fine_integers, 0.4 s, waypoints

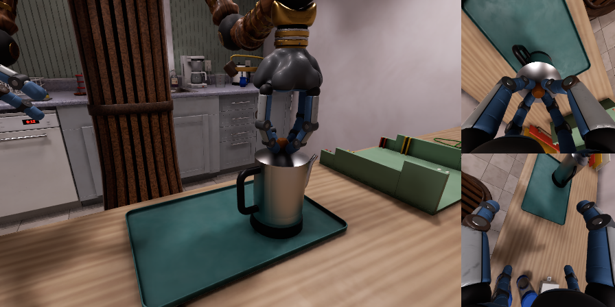R 659 -189 250, 8 62 -78, 96 -25 -10, 195, tips 0 -110 179, 109 0 179, 0 109 179, -109 0 179. L 732 311 203, 0 0 -100, -95 -32 0, 24, tips 0 22 179, 21 0 179, 0 -21 179, -22 1 178. Camera 1147 48 363, -88 31 -36, 33 94 0
65880,-18931,25027,-20742,-15489,-6314,19540,0,-10957,17894,10938,2,17899,0,10937,17900,-10937,2,17900,73175,31088,20263,25531,-18276,38,2376,0,2224,17866,2142,39,17872,4,-2112,17882,-2181,64,17834

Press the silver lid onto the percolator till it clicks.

65892,-18953,24997,-20739,-15498,-6327,19540,0,-10955,17894,10935,2,17900,0,10935,17900,-10935,2,17900,73188,31097,20266,25491,-18337,-1,4492,0,3513,17829,3512,37,17834,4,-3526,17843,-3527,62,17789
